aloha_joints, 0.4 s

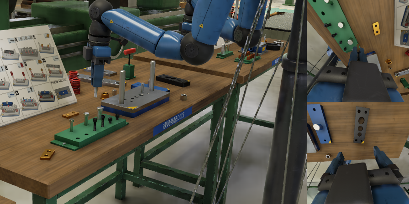R joints 34 -4 119 0 -111 -33, 356 -401 160, 7 -4 -100, -3 -100 4, 94. L joints -4 8 100 0 -107 49, 489 187 136, 4 0 -100, 71 -70 2, 9. Torso joints 801. Base. Camera -127 1456 529, 30 -90 -30, -94 -33 7
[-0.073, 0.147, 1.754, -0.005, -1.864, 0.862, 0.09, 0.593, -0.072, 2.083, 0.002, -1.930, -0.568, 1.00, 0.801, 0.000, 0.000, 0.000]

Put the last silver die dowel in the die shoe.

[-0.245, 0.207, 1.684, -0.002, -1.837, 0.352, 0.00, 0.593, -0.072, 2.083, 0.002, -1.930, -0.568, 1.00, 0.801, 0.000, 0.000, 0.000]
